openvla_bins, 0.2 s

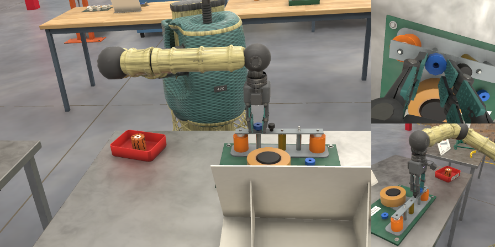R 237 5 1401, 9 89 45, 97 2 -24, 31. Camera 754, -10 -89 -44

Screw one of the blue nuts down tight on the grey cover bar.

124 128 130 136 197 163 52
